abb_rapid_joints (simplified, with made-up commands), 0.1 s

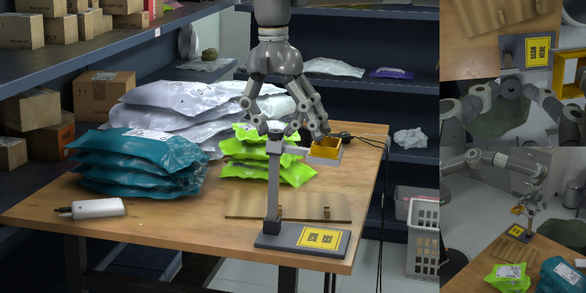R joints -62 69 -63 47 22 109 161, 599 479 251, -7 -1 -100, -99 -9 7, 31, tips 0 -30 176, 30 95 176, 0 25 178, -30 95 176. Torso joints 815. Camera 57 1751 639, 45 -84 -30, -88 -47 1
MoveAbsJ [-62.0,68.9,-62.6,47.2,22.0,109.3,161.0], v10, fine, tool0;
g_MoveTo 31.4;
Set_thumb [0.0,-29.8,175.9];
Set_index [30.3,94.9,176.5];
Set_middle [0.0,24.9,177.7];
Set_ring [-30.3,95.1,176.4];
Set_torso [814.6];

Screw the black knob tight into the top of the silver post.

MoveAbsJ [-61.0,67.9,-58.5,45.7,17.4,108.3,140.9], v200, fine, tool0;
g_MoveTo 41.2;
Set_thumb [0.0,-34.8,174.9];
Set_index [30.3,111.5,167.4];
Set_middle [0.0,30.1,177.7];
Set_ring [-30.3,113.3,165.9];
